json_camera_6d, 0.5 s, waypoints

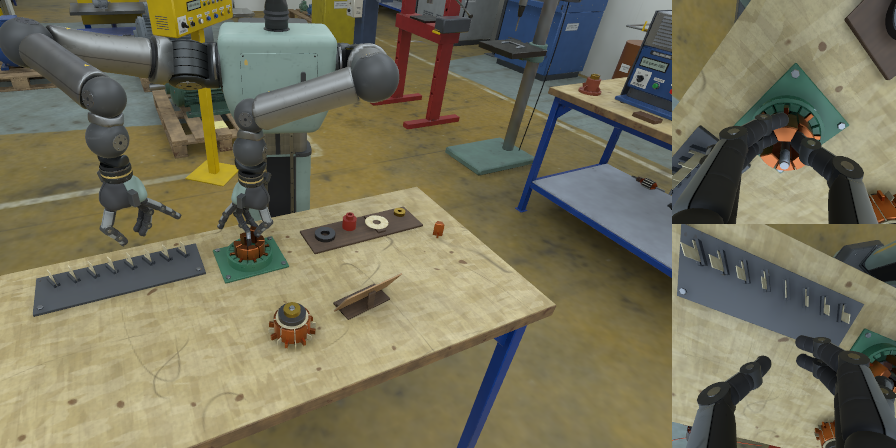R -458 23 1000, -5 82 58, 63 -42 66, 28, tips 0 -24 145, 23 22 147, 0 22 147, -23 102 129. L -219 15 1157, -9 79 60, 92 31 -26, 11, tips 0 16 144, 23 -4 146, 0 -13 147, -23 -81 144. Base. Camera 771, 5 -82 -57
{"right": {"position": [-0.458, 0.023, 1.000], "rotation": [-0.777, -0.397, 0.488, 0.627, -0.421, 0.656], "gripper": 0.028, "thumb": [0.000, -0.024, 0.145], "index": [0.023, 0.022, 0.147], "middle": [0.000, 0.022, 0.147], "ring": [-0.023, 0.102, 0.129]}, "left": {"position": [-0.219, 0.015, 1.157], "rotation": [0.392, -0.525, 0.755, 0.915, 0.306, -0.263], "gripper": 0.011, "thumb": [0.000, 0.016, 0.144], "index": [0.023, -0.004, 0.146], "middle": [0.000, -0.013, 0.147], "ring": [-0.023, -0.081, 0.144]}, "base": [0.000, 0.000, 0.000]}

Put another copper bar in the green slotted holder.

{"right": {"position": [-0.458, 0.023, 1.000], "rotation": [-0.777, -0.398, 0.488, 0.627, -0.420, 0.656], "gripper": 0.028, "thumb": [0.000, -0.024, 0.145], "index": [0.023, 0.022, 0.147], "middle": [0.000, 0.022, 0.146], "ring": [-0.023, 0.102, 0.129]}, "left": {"position": [-0.218, 0.016, 1.158], "rotation": [0.392, -0.525, 0.755, 0.915, 0.306, -0.262], "gripper": 0.014, "thumb": [0.000, 0.017, 0.144], "index": [0.023, -0.005, 0.146], "middle": [0.000, -0.014, 0.147], "ring": [-0.023, -0.082, 0.144]}, "base": [0.000, 0.000, 0.000]}
